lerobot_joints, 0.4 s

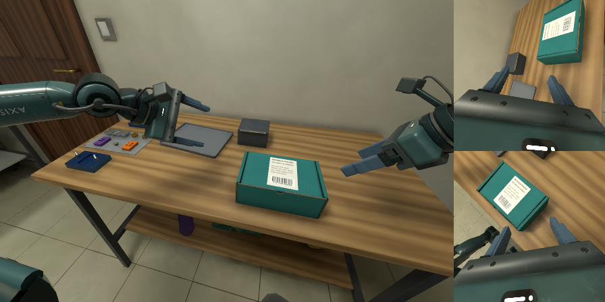R joints 96 64 -77 115 -80 70 0, 465 -183 175, 35 46 -81, 80 -60 0, 80. L joints 131 70 -122 123 -79 30 -59, 485 173 205, 59 -62 -51, -64 2 -77, 80. Torso joints 266. Base. Camera 115 20 411, 79 19 -58, 23 -97 0
{"right_j1.pos": 95.5, "right_j2.pos": 63.7, "right_j3.pos": -76.5, "right_j4.pos": 115.3, "right_j5.pos": -80.0, "right_j6.pos": 70.0, "right_j7.pos": 0.0, "right_grip.pos": 73, "left_j1.pos": 131.1, "left_j2.pos": 70.1, "left_j3.pos": -122.5, "left_j4.pos": 122.7, "left_j5.pos": -79.2, "left_j6.pos": 29.5, "left_j7.pos": -58.6, "left_grip.pos": 72, "t1.pos": 266.1, "forward.pos": 0.0, "left.pos": 0.0, "turn_left.pos": 0.0}

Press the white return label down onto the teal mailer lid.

{"right_j1.pos": 95.6, "right_j2.pos": 65.0, "right_j3.pos": -76.3, "right_j4.pos": 113.9, "right_j5.pos": -77.3, "right_j6.pos": 70.7, "right_j7.pos": -5.0, "right_grip.pos": 73, "left_j1.pos": 131.1, "left_j2.pos": 70.1, "left_j3.pos": -122.6, "left_j4.pos": 122.7, "left_j5.pos": -79.4, "left_j6.pos": 29.4, "left_j7.pos": -58.5, "left_grip.pos": 72, "t1.pos": 266.6, "forward.pos": 0.2, "left.pos": 0.0, "turn_left.pos": 0.0}
